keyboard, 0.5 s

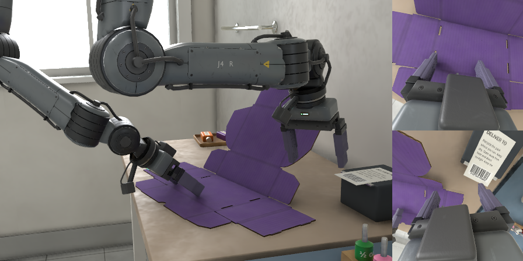R 237 265 931, 19 96 18, 80 -5 -60, 94. L -35 361 1080, 64 66 39, 52 0 -85, 94. Base. Camera 1182, -1 21 98, 100 3 0

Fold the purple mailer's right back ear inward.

R> a19 f37 s9 i7 e37 j4
